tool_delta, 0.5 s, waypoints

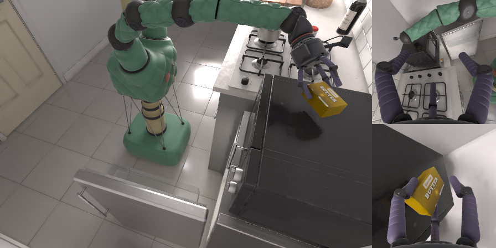R 390 403 433, 26 39 -88, 12 -92 -37, 74. L 197 239 975, -10 41 -91, -99 -1 11, 102. Camera 1613, -1 79 62, 100 1 0

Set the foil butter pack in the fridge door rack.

R293484449515498491461 L501502500500500500500
